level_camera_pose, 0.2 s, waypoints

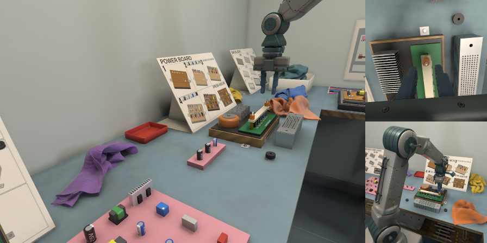R 312 170 760, 0 100 0, 82 0 -58, 28. Base. Camera 1105, -1 35 94, 100 4 0
R578543440500600500582500442028 B500500500

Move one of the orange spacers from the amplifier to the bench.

R578553440499600500582501443028
